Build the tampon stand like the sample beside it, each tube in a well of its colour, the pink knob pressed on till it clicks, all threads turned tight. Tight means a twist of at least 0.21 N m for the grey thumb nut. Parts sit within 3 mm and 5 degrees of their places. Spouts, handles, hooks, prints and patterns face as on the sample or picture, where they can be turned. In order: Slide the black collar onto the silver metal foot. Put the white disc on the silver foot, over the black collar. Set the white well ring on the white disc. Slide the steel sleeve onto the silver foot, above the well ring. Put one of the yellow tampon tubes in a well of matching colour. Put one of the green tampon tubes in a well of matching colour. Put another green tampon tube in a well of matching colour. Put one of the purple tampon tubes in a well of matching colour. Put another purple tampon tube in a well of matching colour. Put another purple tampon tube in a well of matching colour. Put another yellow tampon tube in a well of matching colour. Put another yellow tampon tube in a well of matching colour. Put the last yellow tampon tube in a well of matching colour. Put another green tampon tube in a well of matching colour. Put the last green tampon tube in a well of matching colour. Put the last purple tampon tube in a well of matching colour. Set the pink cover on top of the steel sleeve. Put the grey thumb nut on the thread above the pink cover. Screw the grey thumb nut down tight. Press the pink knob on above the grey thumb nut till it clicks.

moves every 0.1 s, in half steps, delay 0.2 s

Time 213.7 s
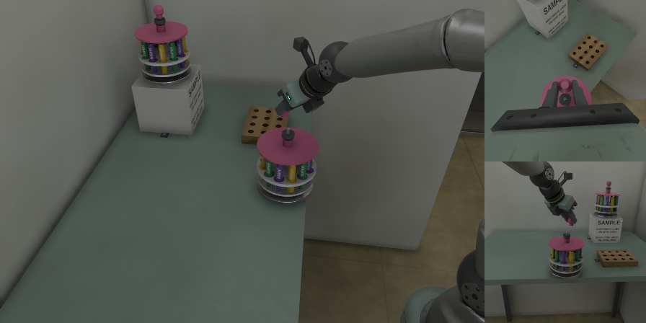C539 R523635466464576553582499557026e593556366

R500518500
R500510500
R500504500
R500504500
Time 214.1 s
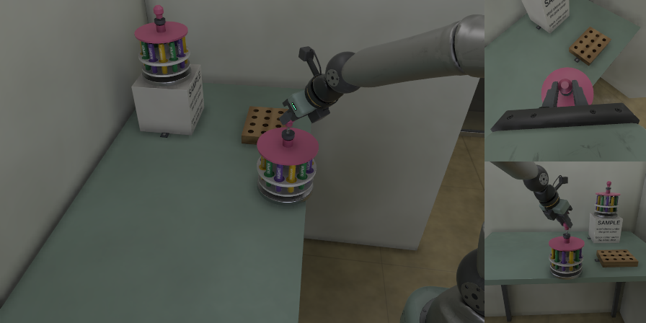C539 R525638462463576553582500558026e594556364

R500502500
hold
hold
R500502500
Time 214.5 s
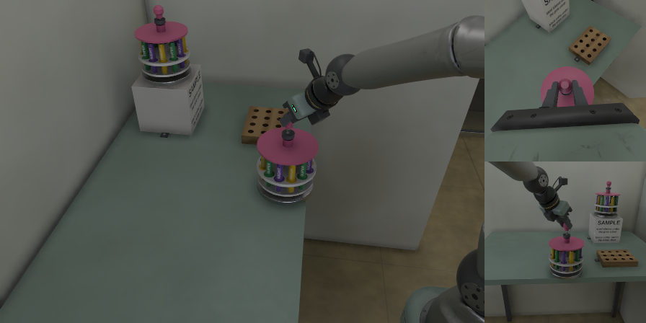C539 R525639462463576552582500558026e594556364

R500504500
R500508500
R500510500
R500510500
R500508500
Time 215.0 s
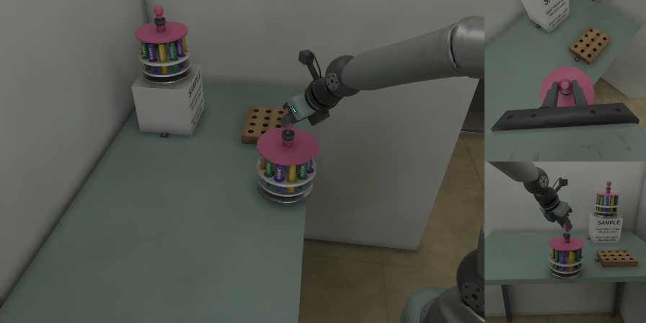C539 R525640462463576553582500558026e594556365

hold
R500502500
hold
hold
